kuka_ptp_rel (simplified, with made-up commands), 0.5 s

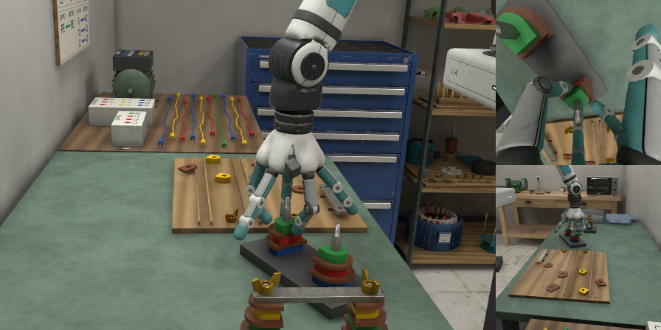R joints -23 42 110 -1 28 85, 519 191 76, 1 0 -100, 47 -88 1, 45, tips 0 -30 147, 110 -36 132, 18 25 146, -18 25 147, -109 -35 132. Torso joints 763. Base. Camera 671 1071 451, -9 -95 -31, -100 9 4

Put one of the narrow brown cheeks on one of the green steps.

PTP_REL {A1 0.00, A2 -2.08, A3 0.57, A4 0.05, A5 1.49, A6 -0.06}
GRIP(45.3)
SET_index({index_x -0.5, index_y 0.2, index_z -0.4})
SET_little({little_x -1.2, little_y -1.0, little_z -0.6})
